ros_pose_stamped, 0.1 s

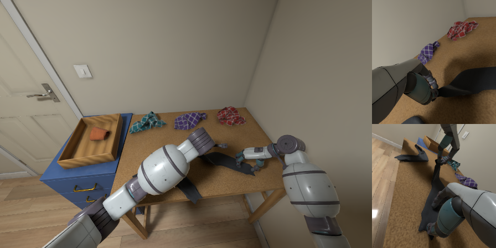R 554 -383 821, 1 1 -100, 53 84 2, 49, tips 21 23 153, 30 93 155, 6 93 154. L 624 -117 892, 0 1 -100, -100 1 0, 0, tips 23 -53 151, 31 -71 154, 7 -68 152. Base. Head -6 41. Camera 166 -8 1506, 75 -8 -66, -10 -99 0
right_pose: {position: {x: 0.5541, y: -0.3834, z: 0.8211}, orientation: {x: 0.278, y: 0.960, z: 0.008, w: 0.001}}
right_gripper: {position: 0.0494}
right_thumb: {thumb_x: 0.0211, thumb_y: 0.0232, thumb_z: 0.1530}
right_index: {index_x: 0.0300, index_y: 0.0928, index_z: 0.1547}
right_middle: {middle_x: 0.0056, middle_y: 0.0932, middle_z: 0.1543}
left_pose: {position: {x: 0.6240, y: -0.1174, z: 0.8919}, orientation: {x: -0.705, y: 0.709, z: 0.004, w: 0.005}}
left_gripper: {position: 0.0000}
left_thumb: {thumb_x: 0.0225, thumb_y: -0.0532, thumb_z: 0.1505}
left_index: {index_x: 0.0306, index_y: -0.0713, index_z: 0.1540}
left_middle: {middle_x: 0.0066, middle_y: -0.0680, middle_z: 0.1518}
base: {forward: 0.0000, left: 0.0000, turn_left: 0.000}
head: {pan: -0.101, tilt: 0.720}

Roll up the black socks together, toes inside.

right_pose: {position: {x: 0.5540, y: -0.3835, z: 0.8172}, orientation: {x: 0.279, y: 0.960, z: 0.008, w: 0.001}}
right_gripper: {position: 0.0496}
right_thumb: {thumb_x: 0.0213, thumb_y: 0.0226, thumb_z: 0.1530}
right_index: {index_x: 0.0300, index_y: 0.0931, index_z: 0.1548}
right_middle: {middle_x: 0.0056, middle_y: 0.0934, middle_z: 0.1543}
left_pose: {position: {x: 0.6240, y: -0.1173, z: 0.8914}, orientation: {x: -0.705, y: 0.709, z: 0.004, w: 0.005}}
left_thumb: {thumb_x: 0.0241, thumb_y: -0.0700, thumb_z: 0.1434}
left_index: {index_x: 0.0295, index_y: -0.0559, index_z: 0.1478}
left_middle: {middle_x: 0.0067, middle_y: -0.0662, middle_z: 0.1512}
base: {forward: 0.0000, left: -0.0001, turn_left: 0.000}
